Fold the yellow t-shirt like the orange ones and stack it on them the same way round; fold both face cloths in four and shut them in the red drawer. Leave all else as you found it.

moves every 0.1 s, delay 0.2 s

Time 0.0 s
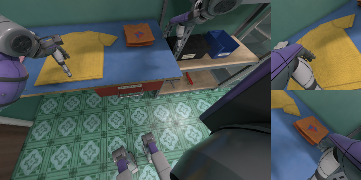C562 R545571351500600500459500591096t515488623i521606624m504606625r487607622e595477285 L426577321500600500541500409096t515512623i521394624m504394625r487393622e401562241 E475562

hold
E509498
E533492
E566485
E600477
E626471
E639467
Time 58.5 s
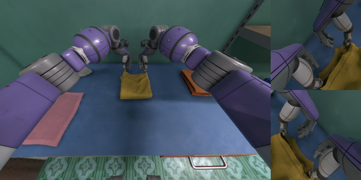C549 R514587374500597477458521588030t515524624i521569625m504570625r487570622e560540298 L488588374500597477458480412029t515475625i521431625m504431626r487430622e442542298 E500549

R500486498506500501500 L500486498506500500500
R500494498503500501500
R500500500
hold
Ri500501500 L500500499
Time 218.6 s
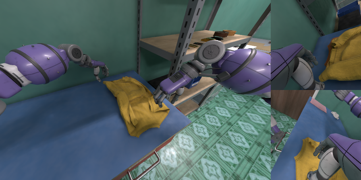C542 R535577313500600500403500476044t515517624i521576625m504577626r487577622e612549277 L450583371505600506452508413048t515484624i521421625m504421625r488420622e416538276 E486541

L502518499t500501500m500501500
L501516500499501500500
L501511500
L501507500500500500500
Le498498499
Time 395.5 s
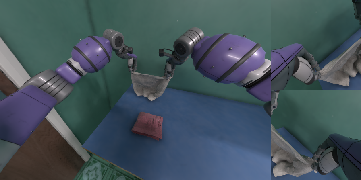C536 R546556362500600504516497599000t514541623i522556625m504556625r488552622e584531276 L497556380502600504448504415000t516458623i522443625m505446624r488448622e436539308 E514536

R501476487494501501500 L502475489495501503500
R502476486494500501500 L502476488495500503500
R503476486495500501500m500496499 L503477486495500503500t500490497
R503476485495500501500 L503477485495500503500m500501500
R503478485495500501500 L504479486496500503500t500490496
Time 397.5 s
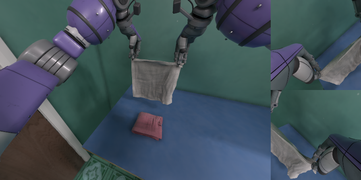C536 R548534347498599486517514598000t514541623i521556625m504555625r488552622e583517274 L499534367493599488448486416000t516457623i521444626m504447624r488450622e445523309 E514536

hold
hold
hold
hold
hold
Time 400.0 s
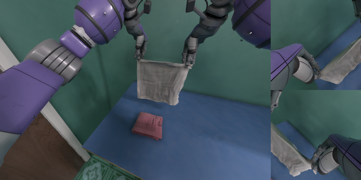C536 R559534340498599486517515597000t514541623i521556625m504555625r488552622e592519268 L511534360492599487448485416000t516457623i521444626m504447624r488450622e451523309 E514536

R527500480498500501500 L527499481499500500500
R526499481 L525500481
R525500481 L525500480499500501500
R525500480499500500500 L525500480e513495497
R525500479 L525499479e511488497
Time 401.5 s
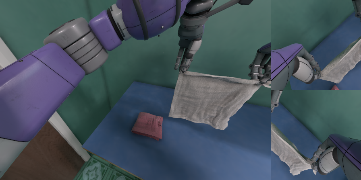C536 R598535305497598480517520597000t514541623i521556625m504555625r488552622e618526235 L549535324490598483448480417000t516457623i521444626m504447624r488450622e472511304 E514536

R509504473 L509504473498500501500e506494496
R506505474498500500500 L505505473498500501500e501490496
R503505475498500500500 L503505475498500501500e500493497
R501504481 L501504481
R500504487498500501500 L501504487
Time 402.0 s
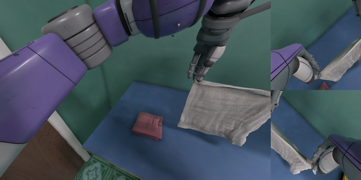C536 R602537290496597478517523596000t514541623i521556625m504555625r488552622e622528222 L553537310488597480449477417000t516457623i521444626m504447624r488450622e474507302 E514536

R500504495 L501504495
R502506502500500500500 L501506502
R503509507 L502509507
R504511509501500500500 L503511509501500499500
R504514510502500500500 L504514511502500499500
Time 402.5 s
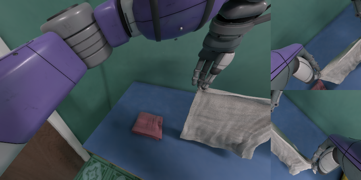C536 R603540288496597477517524596000t514541623i521556625m504555625r488552622e623530219 L554540308488597480449476417000t516457623i521444626m504447624r488450622e475509302 E514536

R505515512503500499500 L505515512502500499500
R505515513503500499500 L505516513502500499500
R505515513e501502498 L505516513502500499500
R505515513502500500500 L505515514502500498500
R506514514 L506514514
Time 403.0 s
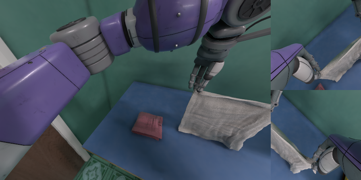C536 R605548294497598480517520597000t514541623i521556625m504555625r488552622e623532218 L556548314489598483449480417000t516457623i521444626m504447624r488450622e475513304 E514536

R506515514502500499500 L505514514502500499500
R506515514503500499500 L506514514502500499500
R506514514 L506515514502500499500
R506514514502500500500 L506514514502500499500
R506514515503500500500 L505515514502500498500
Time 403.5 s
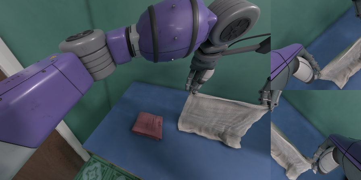C536 R608555302497599484517516597000t514541623i521556625m504555625r488552622e623534220 L560555322491599486448484416000t516457623i521444626m504447624r488450622e476518305 E514536

R505514514503500499500 L505514514502500498500e501505501
R505515514503500499500 L505514514503500499500
R505515513 L505514514503500499500
R506515513503500500500r500499500 L505515514502500498500
R506514514 L505515514502500498500
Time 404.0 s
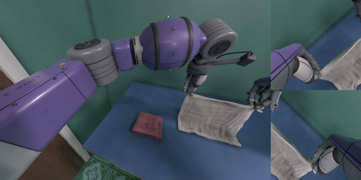C536 R611563309498599488517512598000t514541623i521556625m504555625r488552622e623537222 L562562329493599490448488416000t516457623i521444626m504447624r488450622e478522305 E514536

R505512512503500499500 L505513512502500499500
R504511511 L505512510502500499500
R503509508502500500500 L503508508502500499500
R502506506502500500500 L502506506
L501503503501500499500
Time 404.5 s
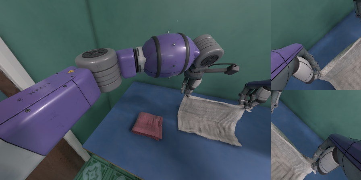C536 R614570316499600492517508598000t514541623i521556625m504555625r488551622e622539225 L565570335496600493447492415000t516457623i521444626m504447624r488450622e479527305 E514536

hold
R500500500
hold
hold
R501503501 L500502501
R502505503 L501505503
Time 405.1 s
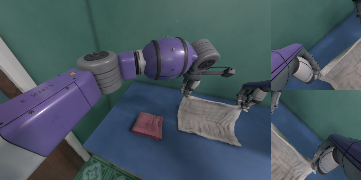C536 R614570317499600493517507598000t514541623i521556625m504555625r488551622e622539225 L565571336497600494447493415000t516457623i521444626m504447624r488450622e479527305 E514536

R503508505 L502509504
R503511506 L502512503
R502512503 L501513499
R500512497501500500500 L499512495501500500500
R497510490502500500500 L496509488502500499500
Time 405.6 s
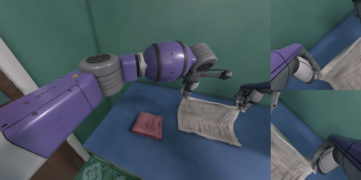C536 R615575319499600493517507598000t514541623i521556625m504555625r488551622e622541226 L566576337497600494447493415000t516457623i521444626m504447624r488450622e480530305 E514536

R495509484502500499500 L494508482e488501504
R494509482502500499500 L493508480501500499500e488501504
R494510482502500500500 L493509482501500499500e490501503
R494510484 L495510483501500499500
R495511485502500500500 L495511484501500499500
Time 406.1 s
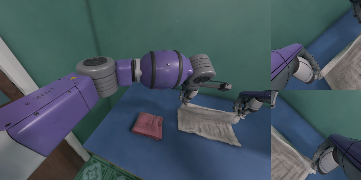C536 R613581312500600497517503599000t514541623i521556625m504555625r488551622e623541216 L563581329498600497447497415000t516457623i521444626m504447624r488450622e475532307 E514536

R496513486 L495514484501500500500
R496513486501500500500 L495513485501500500500
R497513487501500500500 L496513486501500500500
R497514488 L496514488501500499500
R497515490501500500500 L497515489
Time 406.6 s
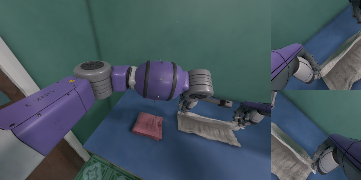C536 R611587305500600499517501599000t514541623i521556625m504555625r488551622e624540207 L561587322499600499447499415000t516457623i521444626m504447624r488450622e472536308 E514536

R497516492 L497516490
R498516493 L497516492
R498514494 L497515494e501505500
R499512496 L498512495
R500508498 L500507497
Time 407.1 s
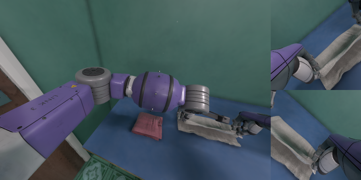C536 R609595300500600500517500599000t514541623i521556625m504555625r488551622e624540203 L559595317500600500447500415000t516457623i521444626m504447624r488450622e471540308 E514536

R500504499 L500504499
hold
hold
R500500500 L500500500 E499500
E486500
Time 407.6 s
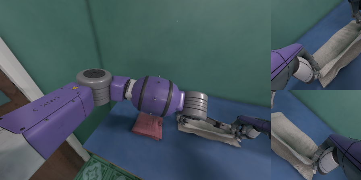C536 R609597299500600500517500599000t514541623i521556625m504555625r488551622e624540203 L559597316500600500447500415000t516457623i521444626m504447624r488450622e471541308 E514536

E458500
E426500
E402500
E398500
E413500
E445500
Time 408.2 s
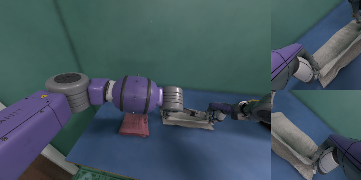C536 R583597328500600500487500599000t514541623i521556625m504555625r488551622e625540240 L530598329500600500475500403000t516457623i521444626m504447624r488450622e449541295 E497536

hold
hold
hold
hold
hold
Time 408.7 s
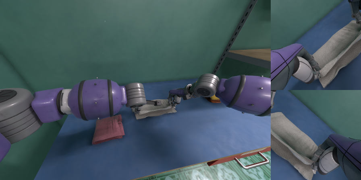C536 R555597345500600500463500593000t514541623i521556625m504555625r488551622e618540270 L504597333500600500500500400000t516457623i521444626m504447624r488450622e434541280 E483536

hold
R501501498501500501500 L500501498502500500500
R501502496503500501500 L500502496504500500500
R502503495505500502500 L501503495505500500500
R501504495506500503500 L501504495506500500500
R502505495506501503500 L500505495507500501500
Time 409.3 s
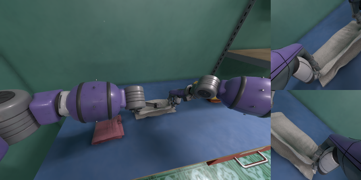C536 R556598344499600504463495593000t514541623i521556625m504555625r488551622e620539268 L504598332500600505500505400000t516457623i521444626m504447624r488450622e433541280 E483536

R501505495506500502500 L500506495507500501500
R501505496506500502500 L501505496507500500500
R501505496506500503500 L501506497506500500500
R501505497505500502500 L500505498505500500500
R500504498504500502500 L500503498504500500500
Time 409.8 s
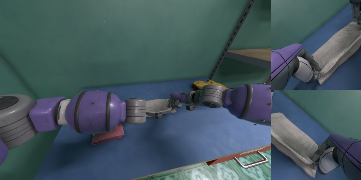C536 R556601342493598516464482591000t514541623i521556625m504555625r488551622e622537263 L505601330500598518500518402000t515457623i521444626m504447624r488450622e432545279 E483536

R500503499 L500502499
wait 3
Rt502509497r500501500 Lt501491497i499509497m500501500r500499500
Rt502503499i500497499m500500499r500504500 Lt500498499i500505498m500499501r500496500
R501501500499500499500t501496501i500501500m500503500r500507500 L500501499t500505501i500499499m500496501r500492500
R501501499t501493501i500503500m500504500r500508500 L500501498499500500500t500507501r500493500
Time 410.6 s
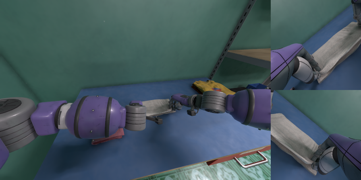C536 R556602342492598519464479591000t514541623i521556625m504556625r488552622e622537262 L505602330500598521500521402000t515457623i521444626m504446624r488449622e432546279 E483536

R501501497499500499500t501490501i499506500m500507500r500508500 L500501497498500500500t500511501i500493500m500492501r500491500
R501501496498500499500t501493501i500504500m500505500r500504500 L500500496498500500500t500507501i500496501m500497501r500496500e500496501
R501500495497500499500t500493500i500506500m500508500r500506500 L500500494496500500500t500508500i500491500m500493500r500493500
R501499493496500499500t500497500i500503500m500506501r500504500 L501500493495501500500t500502500i500495500m500498500r500497500
R501500490495500498500t500495500i500505500m500509501r500506500 L502499491495500500500t500505500i500491499m500494500r500494500
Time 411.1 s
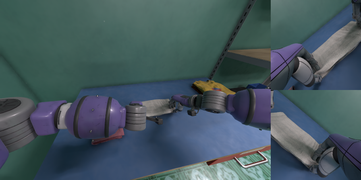C536 R557602340494599516464483592017t515530624i521563625m504563625r488562622e622536262 L505602328500599517500517401016t515469624i521437626m504439626r488438622e432544279 E483536

R502500488495500498500t500497500m500504500 L502500489495500500500t500502500i500497500m500497500r500497500
R502500487496500498500t500497500i500503500m500501500r500503500 L503500487495500500500t500504500i500498500m500496500r500496500
R502499487497500499500t500497500i500503500m500499500r500503500 L502499487t500503500m500497500r500497500
R502499488497500499500i500502500 L503498488498500500500t500503500r500497500
R502498490t500498500m500501500r500502500 L502498490498500500500t500503500i500499500m500497500r500498500
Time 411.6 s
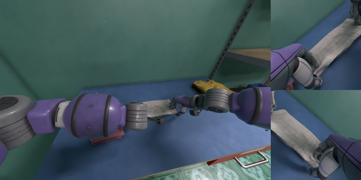C536 R558601334497600509463491593028t515526624i521568625m504570625r488568622e623534260 L506602322500600509500509400027t515473624i521431625m504433625r488432622e432544279 E483536

R502495492498500499500 L502496492497500500500e500494501
R501492493498500499500t500498500i500501500r500501500 L501492494t500502500i500499500r500498500
R500490495498499499500t500499500m500501500 L501490495498500500500i500499500r500499500
R500490497t500499500i500501500r500501500 L500490496498500500500t500501500r500499500
R500491498499500500500 L500491498
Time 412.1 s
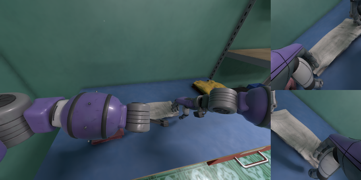C536 R559599329498600505463495593032t515523624i521570625m504571625r488571622e624532257 L507599317500600506500506400032t515477624i521430625m504429626r488429622e432542280 E483536

R501493499t500499500i500501500m500501500r500501500 L500493500499500500500t500501500i500499500m500499500r500499500
R504493501499500500500 L499495502499502500500
R508493502t500498500i500501500m500501500r500501500 L498495504499504500500t500502500i500499500m500498500r500499500
R514490502i500501500e503495489 L497494506499507500500r500499500
R520488502499500500500t500498500i500502500m500502500r500502500e503493486 L495492508500510500500t500502500i500498500m500498500r500498500
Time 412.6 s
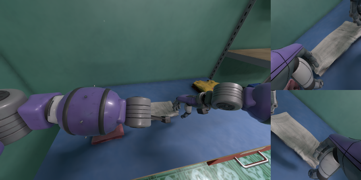C536 R560594329499600503463497593034t515522624i521572625m504572625r487572622e625530255 L506595317500600503498503400034t515478624i521428625m504428626r488428622e430540279 E483536

R525485503e503491484 L494490511500512500500
R527483504499500499500t500498500i500502500m500502500r500502500e503491484 L493489512499513500500t500502500i500498500m500498500r500498500
R528481504499501499500 L493489513499514500500
R527482504t500498500i500502500m500502500r500502500 L493489513499514500500t501502500i500498500m500498500r500498500
R524484503499500500500 L494490511499512500500
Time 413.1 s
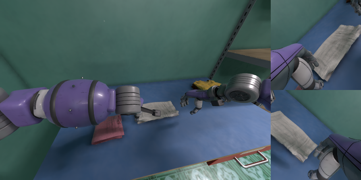C536 R571587330499600502463498593039t515520624i521574625m504574625r487575622e626526247 L504590322500600502478502403040t514480624i521426625m504426626r488425622e424536277 E483536

R521487503t500498500 L494492509499510500500t500502500
R516490502499500499500 L496494507499508500500
R512492502 L497495506500506500500
R506496501 L498498503500503500500
hold
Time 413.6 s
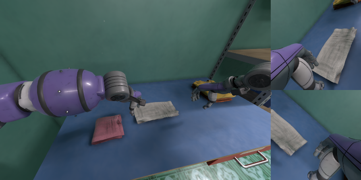C536 R583580331500600500463500593043t514517624i521576625m504576625r487576622e626523243 L501586327500600500459500409043t515483624i521424625m504424626r488424622e421534275 E483536

L500500500
hold
hold
R498500501500498500500 L498500499500502500500
R496500502500495500500i500501500m500501500r500501500 L495500497500504500500i500499500m500499500r500499500e493496496
R492500504500492501500 L490500496500505500500
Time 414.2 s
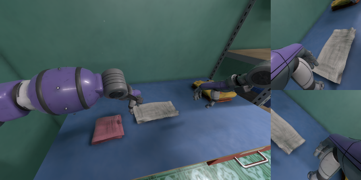C536 R583579332500600500462500593043t514517624i521576625m504576625r487576622e626524243 L500585327500600500457500410044t515483624i521424625m504424626r488424622e420534275 E483536

R490501505500490501500 L487499495501507499500t500501500r500499500
R489502506500488501500 L485499494501509499500
R487502506500486501500t501499500 L482499493500510499500t500501500i500499500r500499500
R487503506500485501500 L481499493500510499500
R487503506501485501500i500501500r500501500 L481499493501510499500t500501500i500499500m500499499r500499500
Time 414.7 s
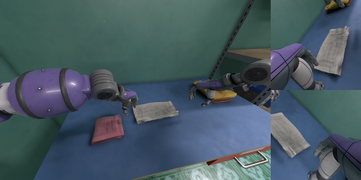C536 R577580335498600500442499582045t515517624i521577625m504577626r487577622e626527249 L492585324502600501443502418046t515484624i521423625m504423626r487422622e412534269 E483536

R487504506501485501500 L482499493501510499500
R488504506500485501500m500501500 L482500493500510499500t500501500i500499500m500498500r500499500
R489505506500485501500 L481500493500511499500
R489505506500486501500 L481499493500511499500t500501500i500499500r500499500
R489505505500486500500 L482499493500510499500e488499487
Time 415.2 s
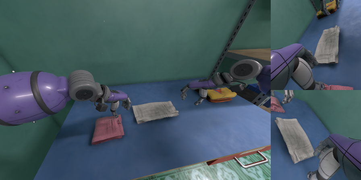C536 R571582338497600500424497564046t515516624i521577625m504578626r487578622e624531257 L483585321504600502430504429048t515484624i521422625m504421625r487421622e402536261 E483536

R489505505500485500500t500499501i500501500r500501500 L482499493501510499500t500501500i500499500m500499500r500499500
R490506505500485501500 L482499493501510499500
R491506505500486501500t500499500 L482499493500510499500t500501500i500499500r500499500
R491506504501486501500 L482499494500510500500
R491506504501485502500 L481500493500511499500t500501500i500499500m500499500r500499500
